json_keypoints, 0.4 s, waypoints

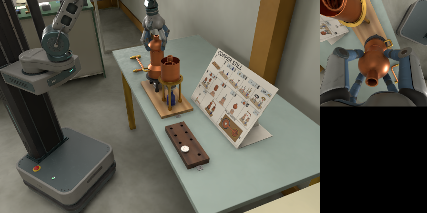R 530 374 986, 5 7 -100, -92 40 -2, 81, tips 0 -50 157, 50 0 157, 0 51 157, -50 0 157. Base. Camera 1200 -687 1534, -43 68 -60, 86 51 -4
{"arm": {"points": [524.1, 365.9, 1105.6, 576.1, 353.8, 986.8, 483.0, 393.9, 985.2], "thumb": [0.0, -49.5, 157.1], "index": [49.9, 0.0, 157.2], "middle": [0.0, 50.9, 157.2], "ring": [-49.7, 0.0, 157.5]}, "base": [0.0, 0.0, 0.000]}

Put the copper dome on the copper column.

{"arm": {"points": [524.3, 366.0, 1102.8, 579.7, 352.6, 984.1, 480.0, 395.6, 982.4], "thumb": [0.0, -54.4, 157.1], "index": [54.8, 0.0, 157.2], "middle": [0.0, 55.7, 157.2], "ring": [-54.5, 0.0, 157.6]}, "base": [-0.1, 0.0, 0.000]}
